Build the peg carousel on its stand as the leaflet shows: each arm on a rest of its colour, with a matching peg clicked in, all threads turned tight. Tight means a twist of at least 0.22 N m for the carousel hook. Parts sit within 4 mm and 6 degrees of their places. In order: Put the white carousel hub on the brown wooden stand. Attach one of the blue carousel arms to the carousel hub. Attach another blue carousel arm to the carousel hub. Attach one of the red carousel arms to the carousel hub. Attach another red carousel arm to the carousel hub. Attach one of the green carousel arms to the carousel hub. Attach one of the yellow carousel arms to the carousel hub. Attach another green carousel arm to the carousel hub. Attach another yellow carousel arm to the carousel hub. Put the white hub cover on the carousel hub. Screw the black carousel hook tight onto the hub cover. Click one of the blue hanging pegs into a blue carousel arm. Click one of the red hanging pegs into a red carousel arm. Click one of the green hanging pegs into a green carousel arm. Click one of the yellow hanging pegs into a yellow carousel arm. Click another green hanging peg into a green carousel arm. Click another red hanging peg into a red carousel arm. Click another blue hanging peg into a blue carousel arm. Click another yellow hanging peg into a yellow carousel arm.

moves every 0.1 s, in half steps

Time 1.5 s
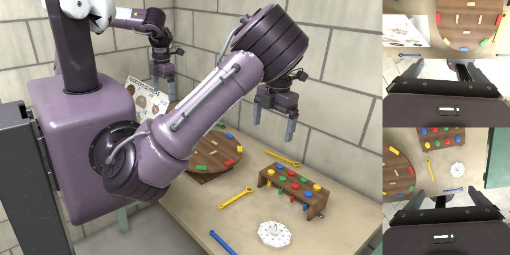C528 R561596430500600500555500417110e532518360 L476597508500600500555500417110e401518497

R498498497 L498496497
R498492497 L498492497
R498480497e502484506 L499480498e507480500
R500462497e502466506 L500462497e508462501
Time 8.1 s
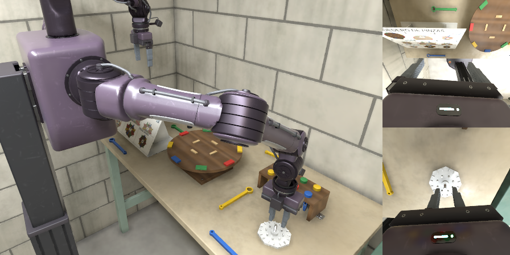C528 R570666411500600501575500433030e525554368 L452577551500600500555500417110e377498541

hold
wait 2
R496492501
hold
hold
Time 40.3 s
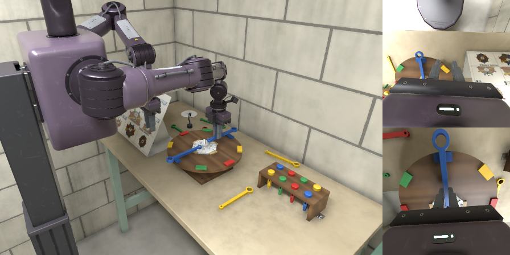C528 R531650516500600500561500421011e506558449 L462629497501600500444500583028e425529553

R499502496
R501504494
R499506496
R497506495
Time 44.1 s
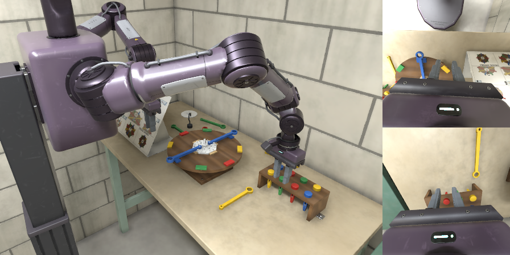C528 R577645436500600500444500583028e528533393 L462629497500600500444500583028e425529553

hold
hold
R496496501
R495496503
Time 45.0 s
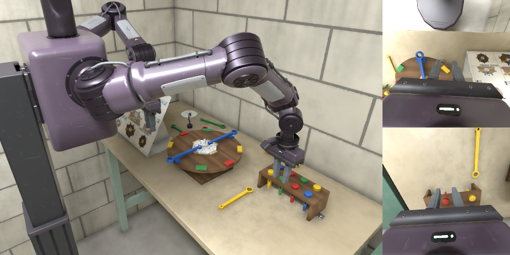C528 R576645437500600500444500583028e528533394 L462629497500600500444500583028e425529553

B506502500
B514504500
R500498503 B522507500
R501500504500500500500 B529509500
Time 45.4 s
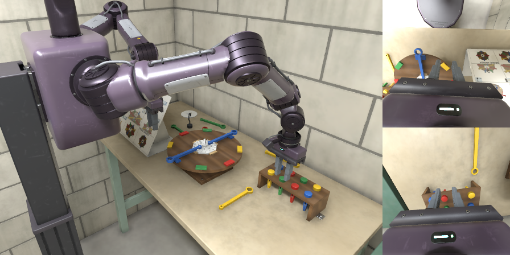C528 R579644441500600500444500583028e531533399 L465629501501600500444500583028e428529557

B535511500
B540513500
B542514499
B544514499
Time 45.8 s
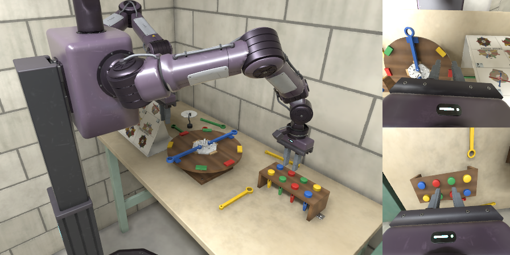C528 R591645455500600500444500583028e542533412 L477629515500600500444500583028e439529571

B544513500
R497496500 B542513500
B539512500
B535511500
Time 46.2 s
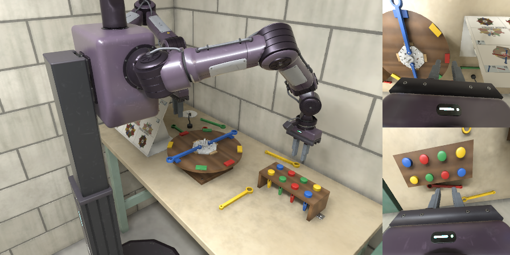C528 R604645470500600500445500583028e555533427 L489629530500600500444500583028e452529586

B529509500
R495494496 B522507500
B515505500
hold
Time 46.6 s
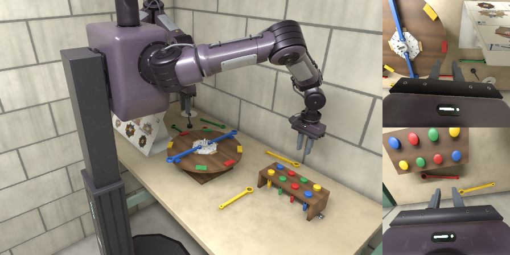C528 R610645479500600500444500583028e561533435 L496629539500600500444500583028e459529595

hold
hold
hold
hold
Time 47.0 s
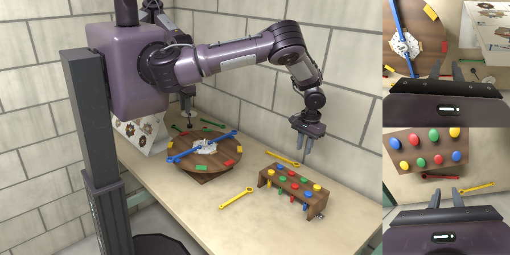C528 R610644478500600500445500583028e561533435 L496629538501600500444500583028e459529595

hold
hold
hold
hold
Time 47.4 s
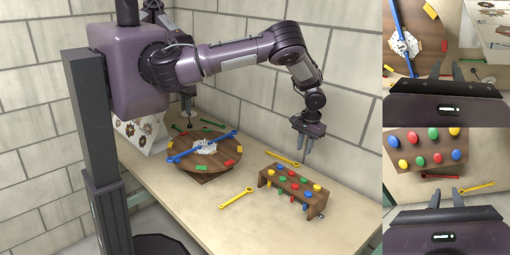C528 R610645479500600500444500583028e561533435 L496629539500600500444500583028e459529595

hold
L514512512500518500500
L535530529500538500500
L554548545500558500500
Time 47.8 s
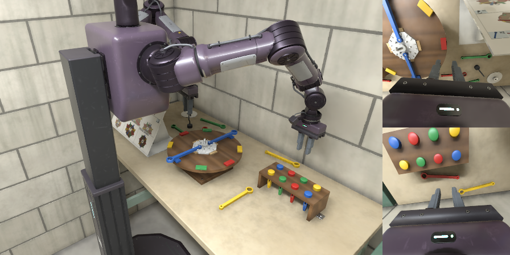C528 R610644479500600500445500583028e561533435 L500632541500600500456500590028e460531595

L569560557500574500500
L575566562500584500500e537520484
L578568565500588497500e544518476
L579570564500590497500e549530473
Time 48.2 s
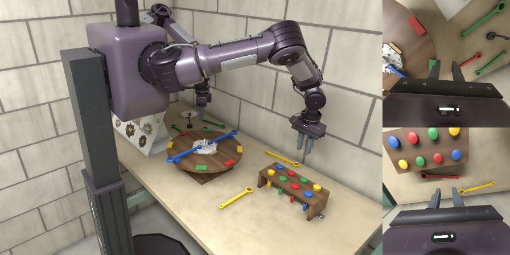C528 R610645479500600500445500583028e561533435 L516647555499600500516500599028e467535592

L579570564500588497500e546552478
L574570560500582497500e541570478
L565568554500574497500e537572476
Re501504509 L544558535502552499500e532562475
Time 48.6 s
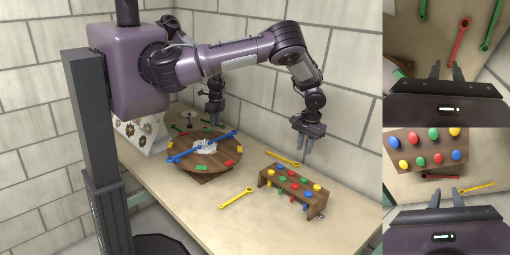C528 R610645479500600500445500583028e561533435 L533663568500600500570500571028e476548587

L523542518502530499500e521548481
L507524507e510536490
L501506502499504498500e502518496
L497498500499500498500e502512499
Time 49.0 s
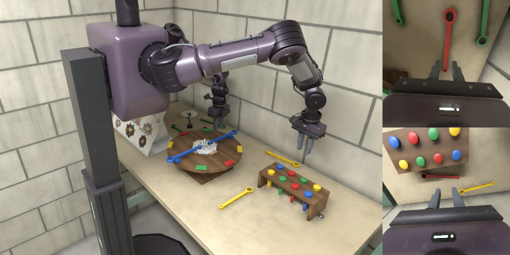C528 R610645479500600500445500583028e561533435 L537670570500600500579500561028e478555585

L497498500e503510498
Le504502495
hold
hold
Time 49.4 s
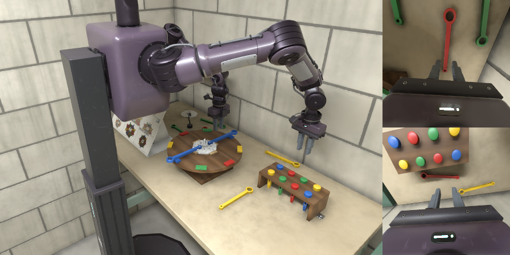C528 R610645479500600500445500583028e561533435 L537670570500600500579500561028e478555585

hold
hold
L497496502
L495496503
hold
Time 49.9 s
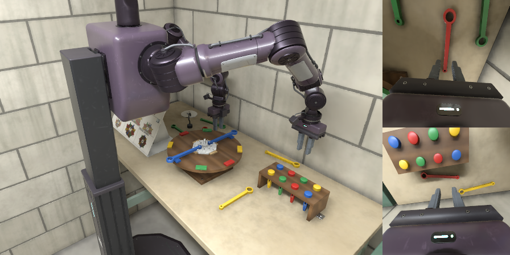C528 R610645479500600500445500583028e561533435 L536670571500600500579500561028e478555585

hold
hold
L497512500
L496528501
L494538499
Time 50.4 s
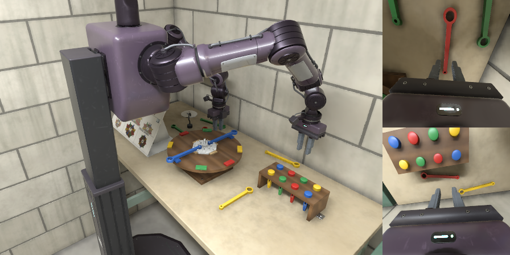C528 R610645479500600500445500583028e561533435 L536673571500600500579500561028e478557584

L496536501
L496526501
L497516500
L497506500
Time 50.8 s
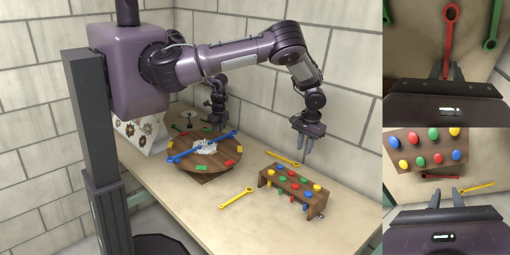C528 R610645479500600500445500583028e561533435 L536680571500600500579500561028e479561582

hold
L497496502500498500472
hold
L497498500500500500500
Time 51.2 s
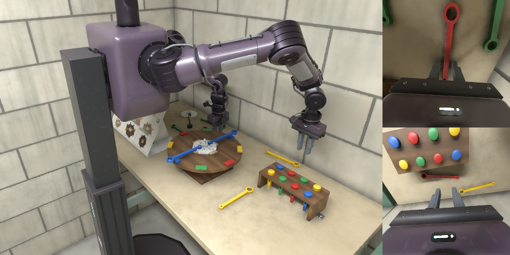C528 R610645479500600500445500583028e561533435 L536680571500600500579500562028e479562582

hold
hold
hold
hold
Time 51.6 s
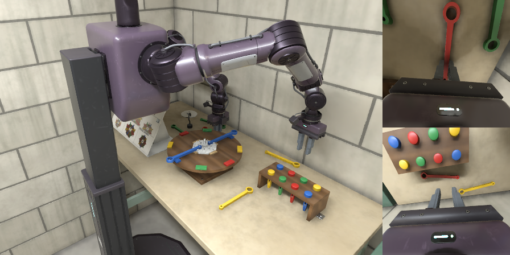C528 R610645479500600500445500583028e561533435 L536680571500600500579500562011e480562582

hold
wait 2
L497476500
L495452496
L489426488
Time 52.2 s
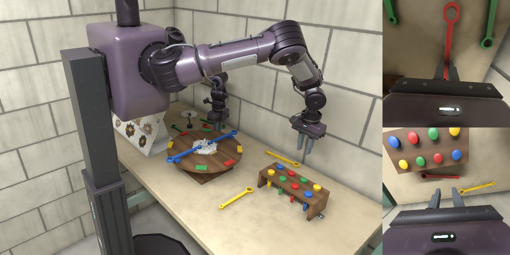C528 R610645479500600500445500583028e561533435 L536674570500600500579500562011e479558584

L480412475
L469410456
L459416438
L453428426
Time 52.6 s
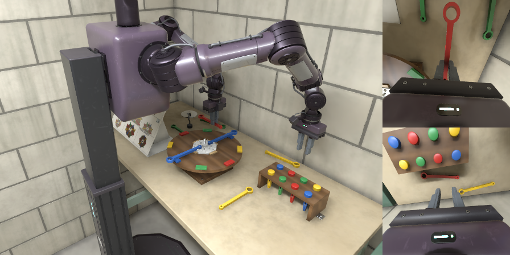C528 R610645479500600500445500583028e561533435 L529655559501600500579499562011e473547589

L449440416
L444454410
L442462407
L441468405
